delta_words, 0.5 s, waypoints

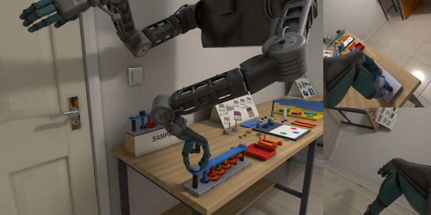R -322 -84 663, -87 44 21, -16 15 -98, 96, tips 15 -12 123, 21 106 124, 4 106 125, -13 107 122. L 104 355 673, 0 100 0, -92 0 -38, 34, tips 15 -22 125, 24 -71 125, 6 -72 126, -10 -40 66. Base. Camera 451, 0 23 97, 100 2 0

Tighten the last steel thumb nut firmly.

R right 0 L down 2 near 1 ccw 65 close 1t500500500i500500500m500500500r500500500 B500500500
